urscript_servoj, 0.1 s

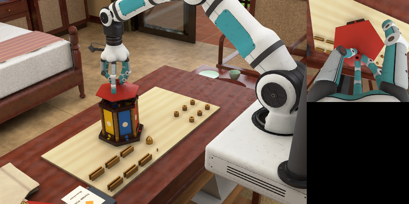R joints 4 45 73 1 62 121, 695 -39 255, 1 2 -100, -58 -81 -2, 16, tips 0 -17 146, 89 -29 145, 8 12 146, -11 14 146, -89 -29 145. Torso joints 708. Base. Camera -240 875 875, 56 -67 -49, -78 -62 -4
servoj([0.0677, 0.7774, 1.2817, 0.0220, 1.0880, 2.1164])
rq_move(229)
set_thumb([0.000, -0.017, 0.146])
set_index([0.089, -0.029, 0.145])
set_middle([0.008, 0.012, 0.146])
set_ring([-0.011, 0.014, 0.146])
set_little([-0.089, -0.029, 0.145])
set_torso([0.708])
set_base([0.000, 0.000, 0.0000])

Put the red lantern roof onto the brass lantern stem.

servoj([0.0679, 0.7815, 1.2840, 0.0222, 1.0816, 2.1160])
rq_move(253)
set_thumb([0.000, 0.007, 0.130])
set_middle([-0.002, -0.004, 0.135])
set_ring([0.001, -0.006, 0.132])
set_base([0.000, 0.000, -0.0001])
